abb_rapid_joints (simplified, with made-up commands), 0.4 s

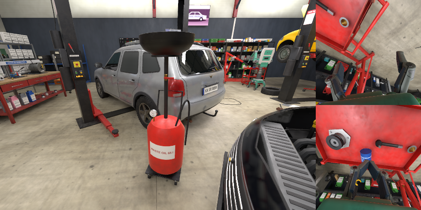R joints 142 13 34 96 -44 -51 45, 553 -168 991, 21 1 -98, -2 100 0, 0. L joints 164 -5 7 115 -11 -36 71, 479 248 1014, 25 13 -96, -79 60 -12, 116. Torso joints 233. Base. Camera -5433 3810 1409, 93 4 -36, 4 -100 -1
T_ROB_R: MoveAbsJ [141.7,13.1,33.9,96.3,-44.1,-51.1,44.6], v10, fine, tool0;
T_ROB_R: g_MoveTo 0.0;
T_ROB_L: MoveAbsJ [163.7,-5.3,7.4,114.8,-11.2,-35.5,71.0], v10, fine, tool0;
T_ROB_L: g_MoveTo 116.0;
Set_torso [233.0];
Set_base [0.0,0.0,0.0];

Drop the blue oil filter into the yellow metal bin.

T_ROB_R: MoveAbsJ [129.5,13.1,34.3,87.4,-48.4,-47.6,31.6], v300, fine, tool0;
T_ROB_R: g_MoveTo 67.2;
